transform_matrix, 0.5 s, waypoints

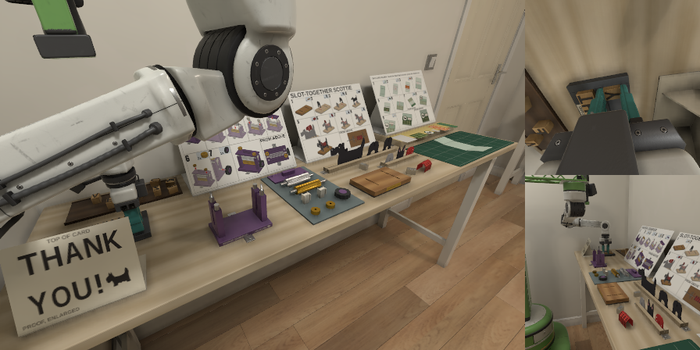R 601 202 34, 0 1 -100, -100 7 0, 29. Base. Camera 9 172 414, 76 -46 -46, -54 -84 -4
matrix: -0.074 -0.997 0.002 0.601 -0.997 0.074 0.007 0.202 -0.007 -0.002 -1.000 0.034; gripper: 0.029
base: 0.000 0.000 0.000

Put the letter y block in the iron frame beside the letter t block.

matrix: -0.074 -0.997 0.005 0.602 -0.997 0.074 0.006 0.201 -0.007 -0.005 -1.000 0.033; gripper: 0.044
